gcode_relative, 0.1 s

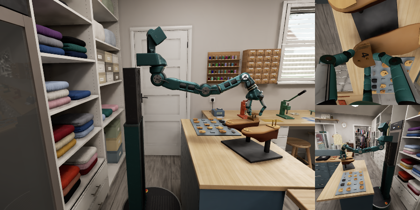R 717 -113 1140, -1 -2 -100, -85 53 0, 45, tips 0 -44 153, 20 12 153, -22 13 153. Base. Camera 141 -1209 1433, -6 98 -21, 100 6 -2

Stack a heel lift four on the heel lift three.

G91 G1 X0.1 Y0.0 Z-4.9 A0.0 B0.0 C0.0 S30.1
